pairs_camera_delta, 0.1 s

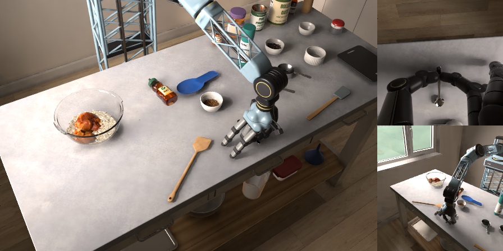R 247 53 1371, -4 67 74, -90 30 -32, 0, tips 0 -14 158, 30 115 165, 0 8 160, -30 115 165. Camera 1959, 3 -67 -74

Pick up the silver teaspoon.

position x=+0 y=-17 z=-18 rotation rx=-0.3 ry=+0.3 rz=+0.0 grip=+1 thumb thumb_x=+0 thumb_y=+4 thumb_z=-2 index index_x=+0 index_y=-3 index_z=+2 middle middle_x=+0 middle_y=-8 middle_z=-5 ring ring_x=+0 ring_y=-3 ring_z=+2
